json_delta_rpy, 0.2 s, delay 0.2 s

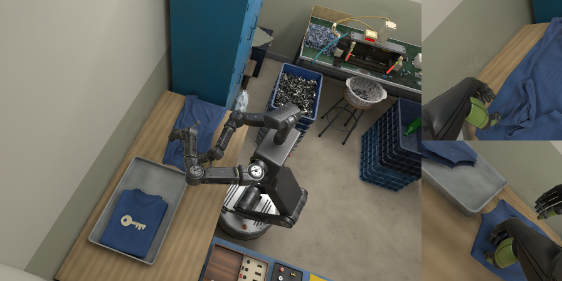R 385 219 818, 0 0 -100, 93 37 0, 20, tips 15 29 124, 21 66 125, 4 64 125, -13 60 122, -28 62 109. L 581 171 905, 1 0 -100, -100 2 -1, 30, tips 15 -24 124, 21 -69 125, 4 -69 125, -13 -70 122, -28 -72 110. Base. Camera -22 970 2490, 23 -49 -84, -83 -54 9

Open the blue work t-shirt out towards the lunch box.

{"right": {"position": {"x": -0.7, "y": -6.6, "z": 30.1}, "grip": 0.22}, "left": {"grip": 0.32}}
